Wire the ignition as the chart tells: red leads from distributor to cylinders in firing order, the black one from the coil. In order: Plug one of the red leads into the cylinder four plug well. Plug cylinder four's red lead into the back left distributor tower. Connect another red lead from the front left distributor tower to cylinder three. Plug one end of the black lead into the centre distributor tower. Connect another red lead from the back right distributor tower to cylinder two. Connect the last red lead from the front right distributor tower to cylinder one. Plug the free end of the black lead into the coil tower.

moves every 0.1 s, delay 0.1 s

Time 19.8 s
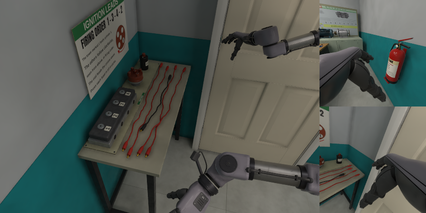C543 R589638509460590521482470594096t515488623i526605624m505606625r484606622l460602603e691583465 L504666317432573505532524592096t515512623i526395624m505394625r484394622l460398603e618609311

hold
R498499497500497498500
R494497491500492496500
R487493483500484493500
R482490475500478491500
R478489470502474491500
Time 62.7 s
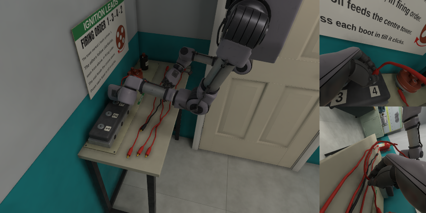C543 R511704505442581497485485402000t514538626i521554627m505550627r488543555l472540551e609650494 L448684485517558580598500479010t516467624i521442626m505443626r488457556l472460550e541647418

R536504495t504531487i499483493m500485491
R526504496t503522492i499487495m500489494r500501500l500501499
R519503497t502521492l500501500
R509501498i499487495
hold
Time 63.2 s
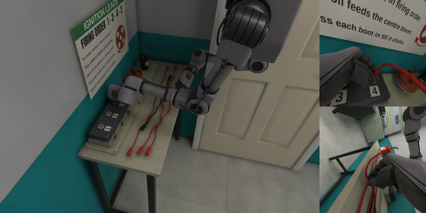C543 R527705502442581496485485402000t514538626i521554627m505550627r488543555l472541550e625646493 L448684485517558580598500479010t516467624i521442626m505443626r488457556l472460550e541647418

R501501500
Ri499488496
hold
R501500500
R502500500
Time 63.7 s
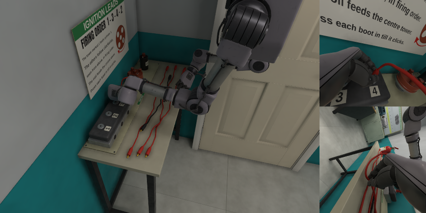C543 R528705502442581496485485402000t514537626i521553626m505549627r488544555l472541551e626646493 L448684485517558580598500479010t516467624i521442626m505443626r488457556l472460550e541647418

hold
hold
hold
hold
hold
R501502500t502520494i499491497m500493496r500499501l500499501
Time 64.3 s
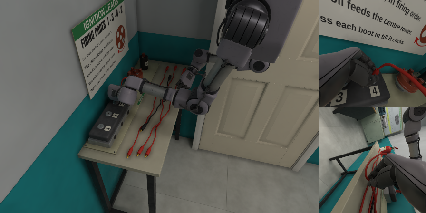C543 R528705502442581496485485402000t514537626i521553626m505549627r488544555l472541551e626646493 L448684485517558580598500479010t516467624i521442626m505443626r488457556l472460550e541647418

R501504500t501508497i500503500m500504498r500498504l500498503
Rt501494498i501512500m500516499r500499507l500499505
Rt501489498i501515499m500519499r500498509l501498507
Rt501486499i501514497
R501498500t500492500i501508499m500506500l500499503 Lt505470487
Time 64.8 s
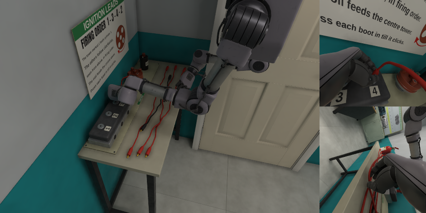C543 R528706502441581496485485402020t515530624i522564626m505565625r489541564l473538558e626646493 L448684485517558580598500479010t516467624i521442626m505443626r488457556l472460550e541647418

R499488501t500498500i500502500
R494478503500501500500
R477479513500506500500
R458485523500513500500
R446492530501516500500
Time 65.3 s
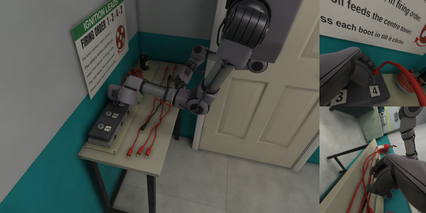C543 R522699506441581500479485403028t515525624i522569625m505568625r489540566l473538559e624647494 L448684485517558580598500479010t516467624i521442626m505443626r488457556l472460550e541647418

R447497530500516500500
R453499527500514501500
R461499523500512501500
R473500516500509500500
R483501511500506500500
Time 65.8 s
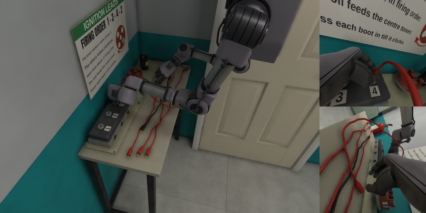C543 R496697520443581514455484412028t515525624i522569625m505568625r489540566l473538559e603650499 L448684485517558580598500479010t516467624i521442626m505443626r488457556l472460550e541647418

R492501505500503500500
hold
hold
hold
hold
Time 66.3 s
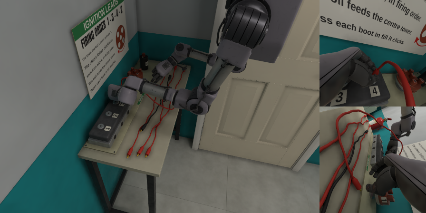C543 R494697522443581516453484413028t515525624i522569625m505568625r489540566l473538559e601650499 L448684485517558580598500479010t516467624i521442626m505443626r488457556l472460550e541647418

hold
hold
hold
hold
hold
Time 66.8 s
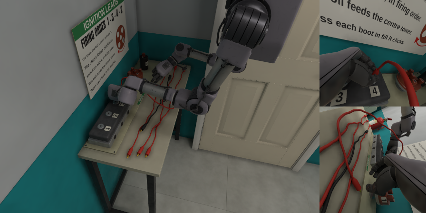C543 R494697522443581516453484413028t515525624i522569625m505568625r489540566l473538559e601650499 L448684485517558580598500479010t516467624i521442626m505443626r488457556l472460550e541647418

hold
hold
hold
hold
hold
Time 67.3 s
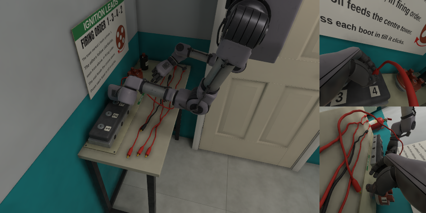C543 R494698522443581516453484413028t515525624i522569625m505568625r489540566l473538559e601650499 L448684485517558580598500479010t516467624i521442626m505443626r488457556l472460550e541647418

hold
hold
hold
hold
hold
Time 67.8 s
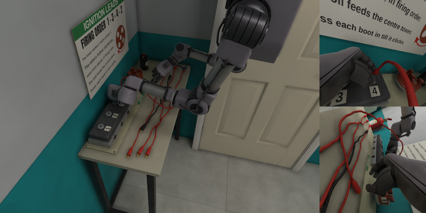C543 R494698522443581516453484413028t515525624i522569625m505568625r489540566l473538559e601650499 L448684485517558580598500479010t516467624i521442626m505443626r488457556l472460550e541647418

hold
hold
hold
hold
hold
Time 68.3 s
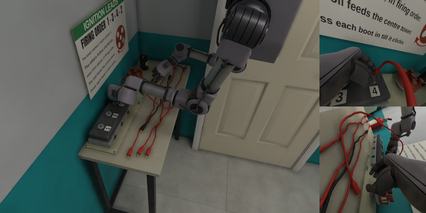C543 R494698522443581516453484413028t515525624i522569625m505568625r489540566l473538559e601650499 L448684485517558580598500479010t516467624i521442626m505443626r488457556l472460550e541647418

hold
hold
R502504503500503500500
R504508506501507500500
R507515509501511501500
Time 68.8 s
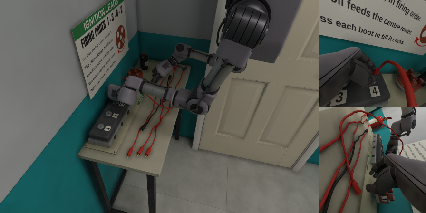C543 R495699523444581519449485415028t515525624i522569625m505568625r489540566l473538559e602650498 L448684485517558580598500479010t516467624i521442626m505443626r488457556l472460550e541647418

R508520510501512501500
R506521508501509501500 L502502500
R502518503
R501514500
R501510500
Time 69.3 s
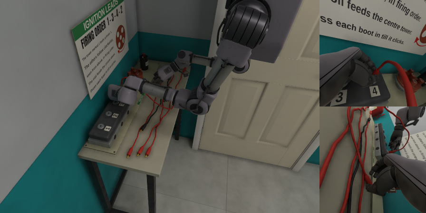C543 R497708526446580526440484422028t515525624i522569625m505568625r489540566l473538559e604650498 L448684485517558580598500479010t516467624i521442626m505443626r488457556l472460550e541647418

hold
hold
hold
Rt501502501i500497500m500497500
Rt501504501i500495500m500495500
Rm500495500
